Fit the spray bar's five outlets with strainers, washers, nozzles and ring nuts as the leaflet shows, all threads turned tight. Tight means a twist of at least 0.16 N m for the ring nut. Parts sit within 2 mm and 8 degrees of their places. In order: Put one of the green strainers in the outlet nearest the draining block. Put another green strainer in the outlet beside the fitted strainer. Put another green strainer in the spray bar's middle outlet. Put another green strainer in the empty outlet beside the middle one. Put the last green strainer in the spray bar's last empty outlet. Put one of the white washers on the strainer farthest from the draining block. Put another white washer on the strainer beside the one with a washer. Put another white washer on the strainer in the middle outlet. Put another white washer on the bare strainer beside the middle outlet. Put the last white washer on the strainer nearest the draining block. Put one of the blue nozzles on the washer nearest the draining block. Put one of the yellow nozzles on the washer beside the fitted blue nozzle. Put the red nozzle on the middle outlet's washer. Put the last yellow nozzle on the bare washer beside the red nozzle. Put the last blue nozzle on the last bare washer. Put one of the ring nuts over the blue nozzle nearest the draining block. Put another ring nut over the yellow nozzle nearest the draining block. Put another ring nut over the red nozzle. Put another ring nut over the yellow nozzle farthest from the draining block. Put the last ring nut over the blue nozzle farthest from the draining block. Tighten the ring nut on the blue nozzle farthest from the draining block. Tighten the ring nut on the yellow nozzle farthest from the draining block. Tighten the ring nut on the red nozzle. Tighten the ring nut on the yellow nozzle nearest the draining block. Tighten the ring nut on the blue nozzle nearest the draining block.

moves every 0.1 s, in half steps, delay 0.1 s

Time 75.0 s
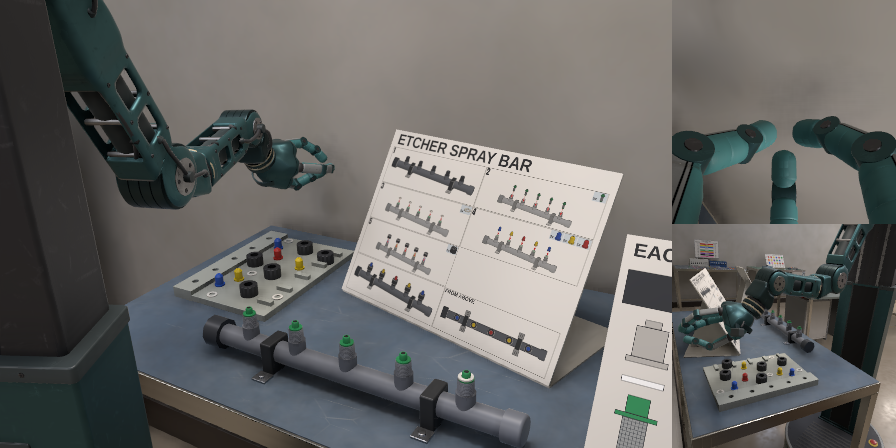C522 R487601577569525568547413485015t500485652i514508652m486508653e434571473

R447494538470424439500
R442498535470424439500
R439508528470424439500
R435514523471422441500
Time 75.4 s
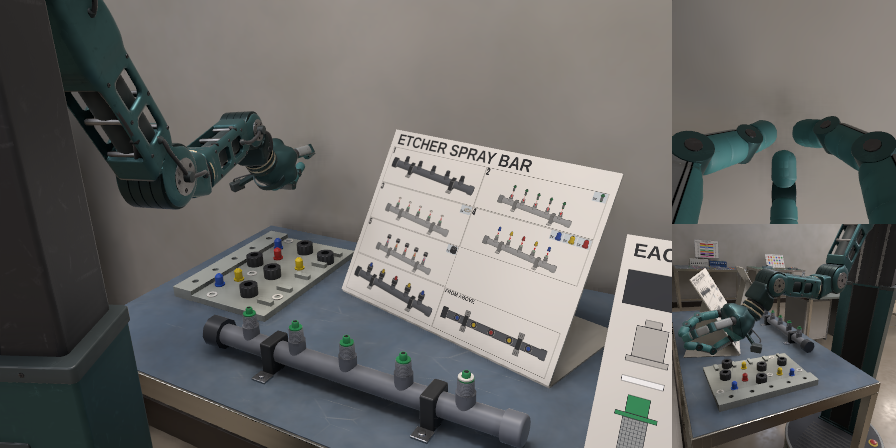C522 R474599585533519593501402520015t500485652i514508652m486508653e435571472

R437522512471422441500
R441526503471424441500
R448528495469424441500
R452532488469422443500
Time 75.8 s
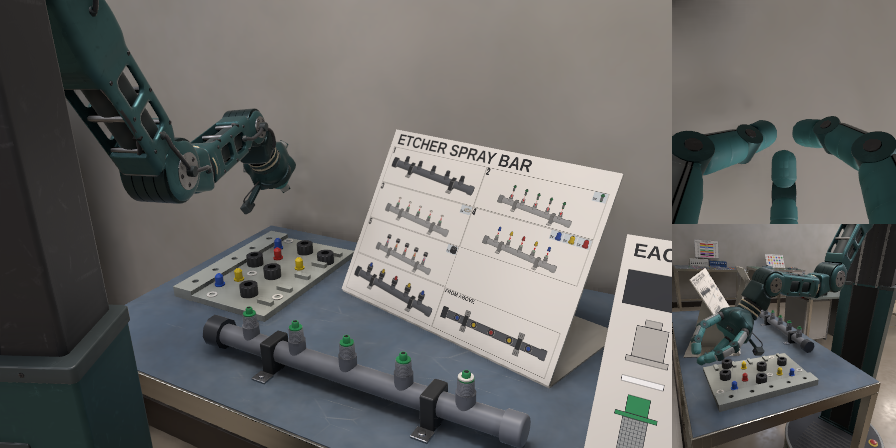C522 R460605587490535593446419524015t500485652i514508652m486508653e435569475

R463536480469420443500
R475534473469420443500
R491530467467422444500
R502524465467422444500
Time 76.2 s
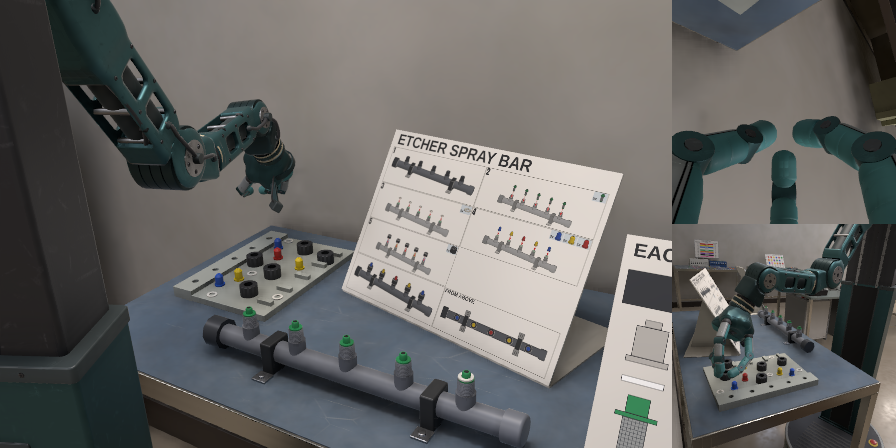C522 R452613582463564567412454495015t500485652i514508652m486508653e437566479

R517518466467422446500
R529512465467422446500
R544500468467422446500
R553490472466422446500
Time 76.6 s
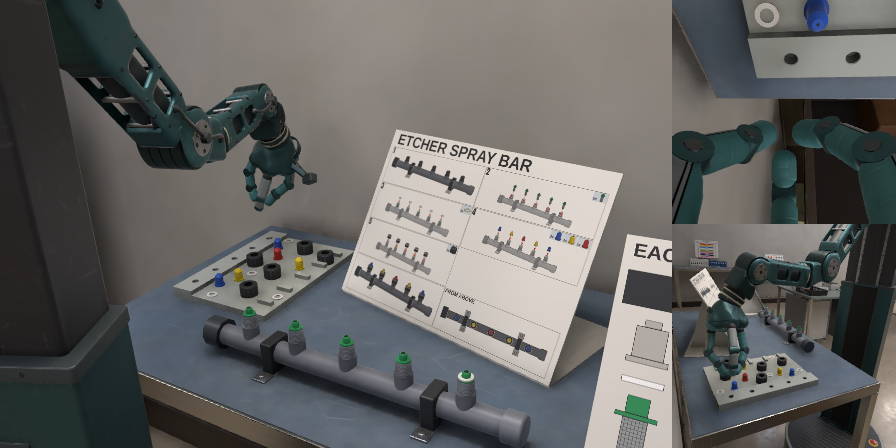C522 R457617573468591526415484450015t500485652i514508652m486508653e439561486

R559480479468428450500
R554482486474440459500
R533510493484464475500
R512538497
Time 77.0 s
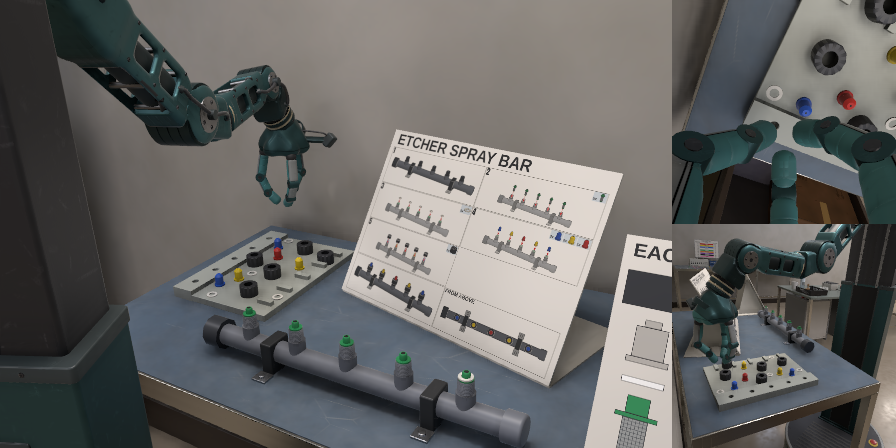C522 R469614569495600497444495417015t500485652i514508652m486508653e441554493

R502540498
R500526500
hold
hold
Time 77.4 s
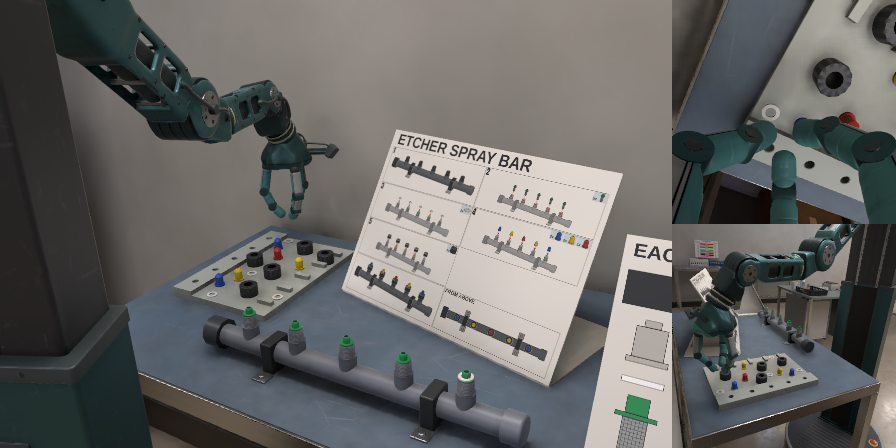C522 R470622568497600495446494416015t500485652i514508652m486508653e442552494

R500500500
hold
R500502500
R500510500e500512500
R500524500e500526500
